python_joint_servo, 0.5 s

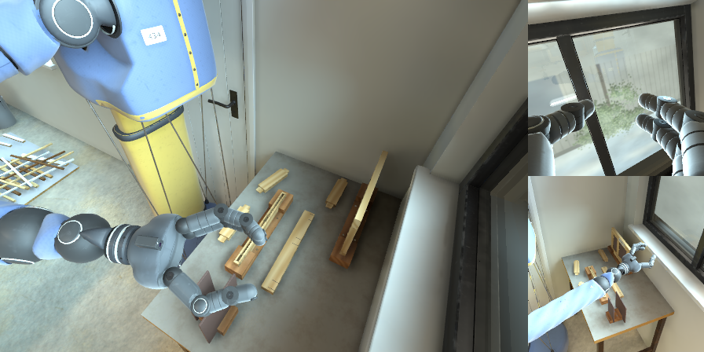R joints 5 79 -19 123 8 -5 0, 790 -389 547, 87 49 2, -47 83 29, 57, tips 0 -40 176, 15 39 178, -15 39 178. Torso joints 924. Base. Camera 921 -528 929, -42 55 -72, 79 62 2
arm.servo_j([0.092, 1.375, -0.337, 2.150, 0.148, -0.089, -0.008])
arm.gripper.move(0.057)
arm.move_thumb(0.000, -0.040, 0.176)
arm.move_index(0.015, 0.039, 0.178)
arm.move_middle(-0.015, 0.039, 0.178)
torso.move(0.924)
base.move(0.000, 0.000, 0.000)

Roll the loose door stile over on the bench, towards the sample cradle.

arm.servo_j([0.103, 1.445, -0.362, 2.140, -0.121, 0.158, -0.171])
arm.gripper.move(0.058)
arm.move_index(0.015, 0.040, 0.178)
arm.move_middle(-0.015, 0.040, 0.178)
base.move(0.000, 0.000, 0.001)
